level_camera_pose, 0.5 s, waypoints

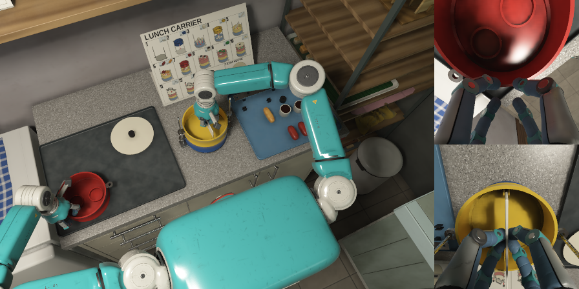R -35 1011 585, 0 100 1, -94 -1 35, 3, tips 0 -8 123, 8 0 123, 0 8 123, -8 0 123. L -488 1073 261, 2 100 2, 92 -2 40, 27, tips 0 20 123, 20 0 123, 0 -21 123, -21 0 123. Base. Camera 1156, 0 90 44, 100 0 0
R491753396500600501406499535003t500500500i500500500m500500500r500500500 L378768315502600502592498540027t500500500i500500500m500500500r500500500 B500500500

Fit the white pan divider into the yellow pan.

R492758396500600501406499535000t500508496i488500493m500487492r512500493 Li501500500
